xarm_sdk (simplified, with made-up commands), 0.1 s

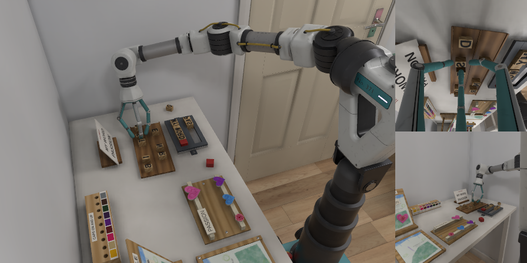R 581 -489 36, -4 30 -95, -91 39 16, 33, tips 0 -29 199, 25 15 200, -9 6 200. Base. Camera 655 490 892, -23 -72 -66, -95 30 0
arm.set_servo_cartesian([581.4, -488.8, 35.7, 170.6, 15.2, -115.6])
arm.set_gripper_position(161)
arm.move_thumb(0.0, -28.9, 199.3)
arm.move_index(25.2, 14.8, 200.0)
arm.move_middle(-9.5, 5.5, 199.6)
base.move(0.0, 0.0, 0.0)

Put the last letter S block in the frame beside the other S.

arm.set_servo_cartesian([581.7, -488.5, 33.5, 170.6, 15.3, -115.6])
arm.move_thumb(0.0, -28.8, 199.2)
arm.move_index(25.1, 14.8, 200.1)
arm.move_middle(-9.7, 5.0, 199.2)
